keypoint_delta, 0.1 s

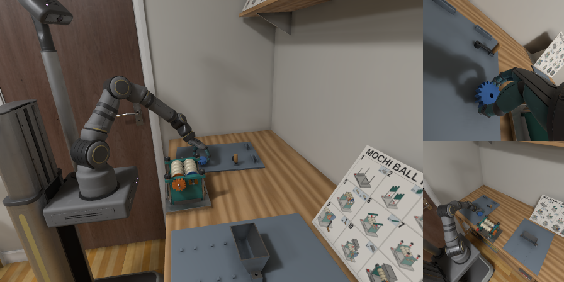R -76 525 1098, -4 100 6, 92 6 -40, 49, tips 13 8 105, 19 69 105, 7 71 105. Base. Camera 1391, -2 37 93, 100 5 0

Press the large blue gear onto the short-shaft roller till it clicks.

R513452462497488527466501536t502531493i500486498m498484497 B500500500
